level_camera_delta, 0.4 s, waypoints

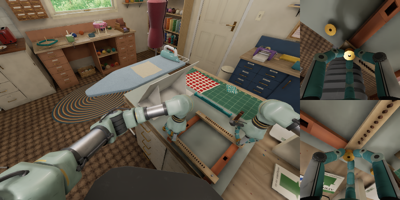R 469 576 284, 0 100 0, 74 0 67, 22, tips 0 -21 147, 14 9 145, -15 11 146. L 125 575 318, 0 100 1, 94 0 33, 22, tips 0 19 146, 17 -13 146, -13 -10 145. Base. Head 7 44. Camera 1541, 0 70 71, 100 0 0

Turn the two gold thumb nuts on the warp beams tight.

R499502497500524500485t500517491i485492491m514481488 L500502502500523500485t500485492i487522489m515506492 B500499501
